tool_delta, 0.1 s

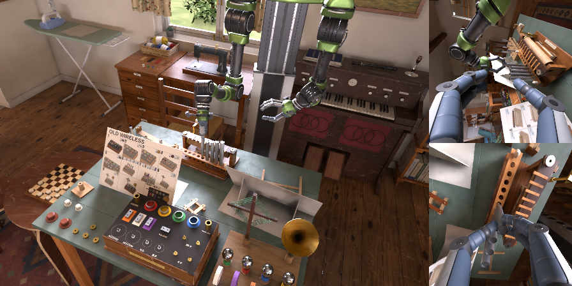R -29 885 1134, 0 100 6, 4 -6 100, 7, tips 0 -12 145, 12 9 146, -12 14 147. L 271 776 1177, -96 27 4, 27 96 4, 44, tips 0 31 145, 12 -31 147, -12 -30 147. Base. Camera 1133, 2 64 77, 100 -3 0

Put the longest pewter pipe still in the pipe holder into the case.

R500500503499498501493t500508497i500495498m500491497 L500500500500500500499t500500500i500500499m500500500 B500500500
